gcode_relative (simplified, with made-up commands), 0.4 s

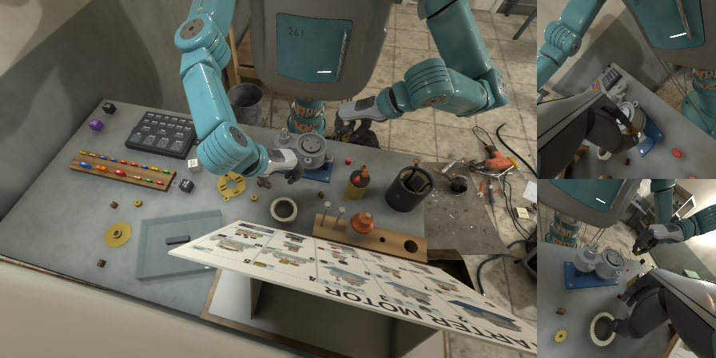R 535 5 132, 0 0 -100, -63 78 0, 35, tips 15 22 124, 21 72 125, 4 72 125. L 371 143 145, 0 -1 -100, 5 100 -1, 5, tips 15 -32 124, 16 -61 125, 7 -45 64. Base. Camera 847 83 668, -49 -16 -85, -26 97 -4

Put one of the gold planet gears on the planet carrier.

T1 G91 G1 X0.0 Y0.0 Z0.0 A0.0 B0.0 C0.0 S35.9
T2 G91 G1 X27.0 Y-67.6 Z-2.2 A0.2 B0.2 C-3.8 S0.0
